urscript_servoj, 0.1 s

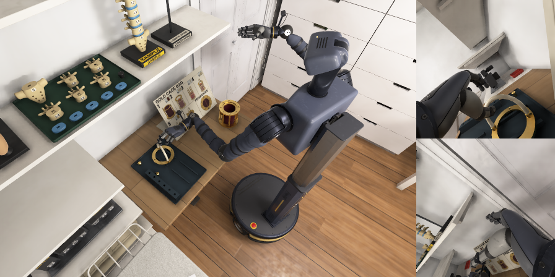R joints 48 43 -25 102 -89 43 -111, 600 -123 1340, 1 100 -4, 100 -1 -9, 96, tips 15 -12 123, 21 106 124, 4 106 125, -13 107 122, -28 104 102. L joints 19 13 -5 70 -70 -96 92, 496 519 946, -8 72 -69, 8 -68 -73, 46, tips 15 -16 124, 24 -78 126, 6 -77 125, -10 -40 66, -21 -39 59. Torso joints 827. Base. Camera -257 742 2058, 47 -33 -82, -57 -82 0
servoj([0.8305, 0.7495, -0.4396, 1.7838, -1.5467, 0.7560, -1.9389]) # right
rq_move(0) # right
set_thumb([0.015, -0.012, 0.123]) # right
set_index([0.021, 0.106, 0.124]) # right
set_middle([0.004, 0.106, 0.125]) # right
set_ring([-0.013, 0.107, 0.122]) # right
set_little([-0.028, 0.104, 0.102]) # right
servoj([0.3397, 0.2293, -0.0786, 1.2142, -1.2164, -1.6724, 1.6052]) # left
rq_move(133) # left
set_thumb([0.015, -0.016, 0.124]) # left
set_index([0.024, -0.078, 0.126]) # left
set_middle([0.006, -0.077, 0.125]) # left
set_ring([-0.010, -0.040, 0.066]) # left
set_little([-0.021, -0.039, 0.059]) # left
set_torso([0.827])
set_base([0.000, 0.000, 0.0000])

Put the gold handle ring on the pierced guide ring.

servoj([0.3433, 0.2419, -0.0682, 1.1669, -1.2054, -1.6421, 1.6403]) # left
rq_move(159) # left
set_thumb([0.015, -0.021, 0.124]) # left
set_index([0.024, -0.073, 0.126]) # left
set_middle([0.006, -0.072, 0.125]) # left
set_base([0.000, 0.000, 0.0003])
